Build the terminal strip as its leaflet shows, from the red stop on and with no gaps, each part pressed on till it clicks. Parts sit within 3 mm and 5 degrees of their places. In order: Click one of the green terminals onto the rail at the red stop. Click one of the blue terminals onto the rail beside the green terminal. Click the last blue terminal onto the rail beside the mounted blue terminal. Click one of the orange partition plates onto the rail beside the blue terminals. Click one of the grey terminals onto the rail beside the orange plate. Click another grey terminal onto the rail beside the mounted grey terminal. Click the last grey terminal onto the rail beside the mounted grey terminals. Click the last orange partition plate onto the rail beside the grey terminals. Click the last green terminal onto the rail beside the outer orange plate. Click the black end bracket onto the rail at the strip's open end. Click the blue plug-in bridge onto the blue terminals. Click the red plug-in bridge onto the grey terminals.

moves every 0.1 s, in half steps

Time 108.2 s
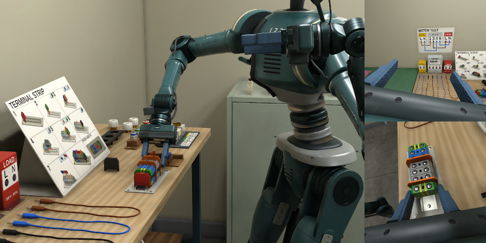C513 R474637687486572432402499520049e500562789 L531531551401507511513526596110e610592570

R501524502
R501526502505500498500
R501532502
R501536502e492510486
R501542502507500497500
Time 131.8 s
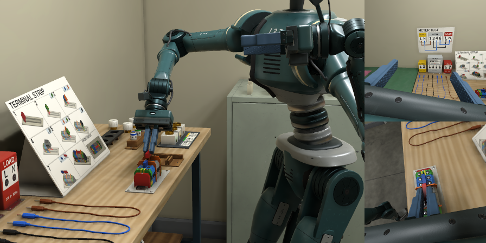C513 R472624677486575435402500520008e493556782 L530532551401507511513526596110e610593570

R500504500
hold
hold
hold
R501500502
R502502504501502502500
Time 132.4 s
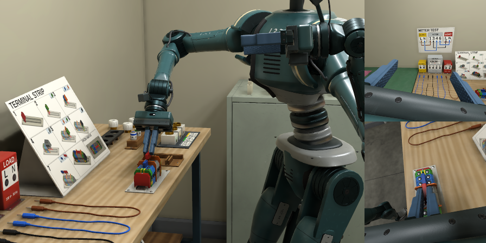C513 R472624677486575435402500520008e493557782 L530532551401507511513526596110e610593570

R502504504
R501504502
R500506500
R500508500
R500510500
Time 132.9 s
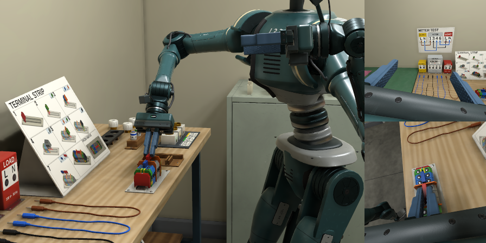C513 R472626677485575435402499521008e493558782 L530532551401507511513526596110e610593570

R498512501
R500512500
R500510500502500499500
R500510500
R500514500
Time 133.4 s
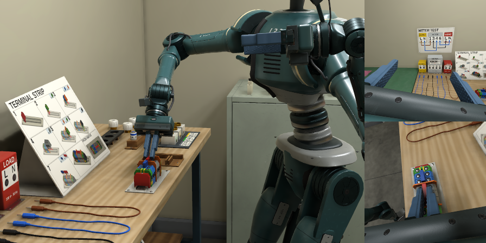C513 R472628677485575435402499521008e493559782 L530532551401507511513526596110e610593570

R500520500504500498500
R500524500
R500530500
R500534500505500498500
R500538500
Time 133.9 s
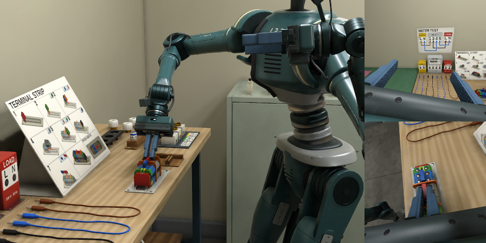C513 R472628677485575435402498521008e493559782 L531531551401507511513526596110e610593570

R500542500
R497502499502500499500
R498504501504500498500
hold
hold
hold
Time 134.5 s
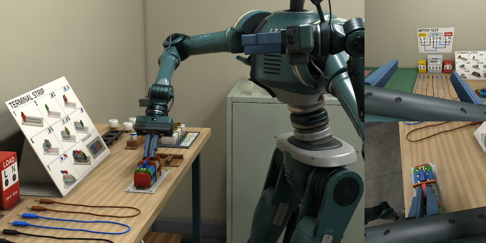C513 R472628677485575435402499521008e493559782 L530532551401507511513526596110e610593570

hold
R500500500500500500500
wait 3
R500500500500500500510
R500500500500500500508
hold
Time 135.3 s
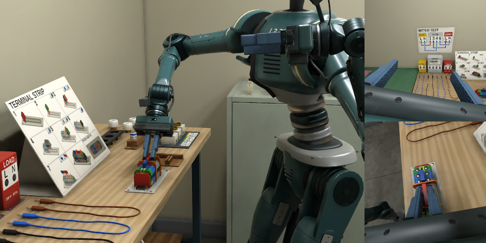C513 R472628677485575435402499521015e494559782 L530532551401507511513526596110e610593570

hold
hold
R500484504504500498500
R501460508505500498540
R504430518504500498540
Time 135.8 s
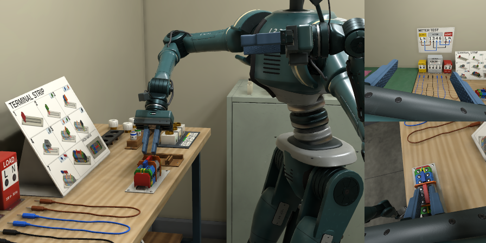C513 R472622679486577437402500521022e494557783 L530532551401507511513526596110e610593570

R506410528500500500540
R507404541501500502540
R510408548501500502540
R511422543500500500536
R508442534
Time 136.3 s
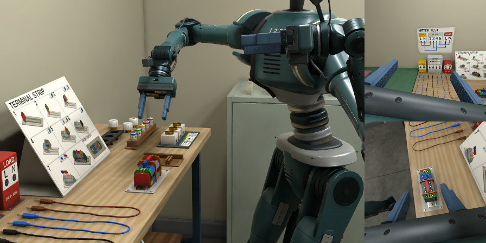C513 R475599690485576437402499521067e503548795 L530532551401507511513526596110e610593570

R504468518
hold
hold
R498500501
Re500492500 Le500500500
R500500500
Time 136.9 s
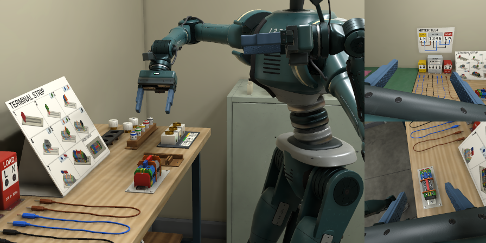C513 R475596691486576437402499521080e506546797 L530532551401507511513526596110e610593570

hold
hold
hold
hold
hold
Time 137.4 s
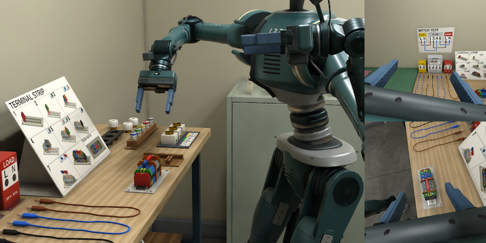C513 R475596691486576437402499521080e505546797 L530532551401507511513526596110e610593570

hold
hold
hold
hold
hold
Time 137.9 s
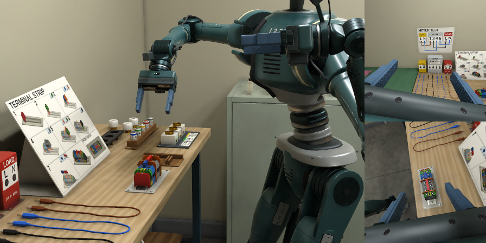C513 R475596691486576437402499521080e505546797 L530532551401507511513526596110e610593570

done
